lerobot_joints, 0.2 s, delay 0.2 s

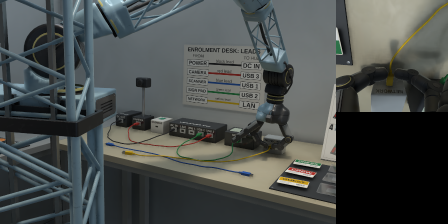R joints 70 59 29 87 -30 41 -105, 554 -576 34, 8 4 -100, 27 96 6, 11, tips 0 -20 157, 30 126 156, 0 14 160, -30 126 155. Torso joints 548. Camera -802 -481 419, 96 21 -19, 21 -98 2
{"j1.pos": 69.9, "j2.pos": 58.5, "j3.pos": 28.8, "j4.pos": 86.7, "j5.pos": -29.7, "j6.pos": 41.4, "j7.pos": -105.0, "grip.pos": 7, "thumb_x.pos": 0.0, "thumb_y.pos": -20.1, "thumb_z.pos": 156.8, "index_x.pos": 30.3, "index_y.pos": 125.7, "index_z.pos": 156.0, "middle_x.pos": 0.0, "middle_y.pos": 14.0, "middle_z.pos": 159.6, "ring_x.pos": -30.3, "ring_y.pos": 126.1, "ring_z.pos": 155.4, "t1.pos": 547.6}

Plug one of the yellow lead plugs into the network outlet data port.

{"j1.pos": 70.4, "j2.pos": 58.5, "j3.pos": 29.1, "j4.pos": 87.1, "j5.pos": -29.5, "j6.pos": 41.4, "j7.pos": -105.4, "grip.pos": 8, "thumb_x.pos": 0.0, "thumb_y.pos": -18.6, "thumb_z.pos": 157.6, "index_x.pos": 30.3, "index_y.pos": 124.7, "index_z.pos": 157.0, "middle_x.pos": 0.0, "middle_y.pos": 16.1, "middle_z.pos": 159.6, "ring_x.pos": -30.3, "ring_y.pos": 125.4, "ring_z.pos": 156.1, "t1.pos": 547.6}
